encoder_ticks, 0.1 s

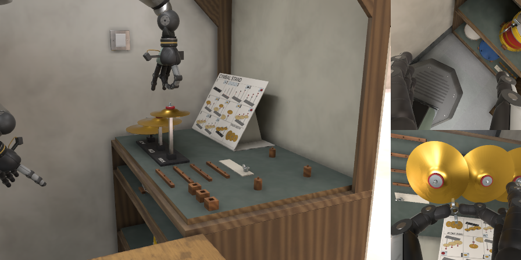R joints 108 32 -128 66 -70 25 40, 648 -348 1075, 0 0 -100, 13 99 0, 9, tips 0 -16 128, 23 82 144, 0 11 130, -23 78 145. L joints 16 -4 -95 82 -69 -107 -84, 208 -82 772, 53 15 -83, 37 -93 6, 126, tips 0 76 145, 23 -74 147, 0 -74 147, -23 -74 147. Torso joints 864. Base. Camera -200 -1393 1254, 66 71 -24, 73 -68 -1
3276,2415,588,2795,1251,2333,2507,9,0,-16,128,23,82,144,0,11,130,-23,78,145,2228,2005,966,2978,1262,833,1094,126,0,76,145,23,-74,147,0,-74,147,-23,-74,147,864,0,0,2048

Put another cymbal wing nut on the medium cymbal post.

3277,2403,575,2800,1267,2340,2429,0,0,-8,124,23,82,144,0,-1,123,-23,78,145,2228,2006,965,2980,1262,833,1094,126,0,76,145,23,-74,147,0,-74,147,-23,-74,147,864,0,0,2048
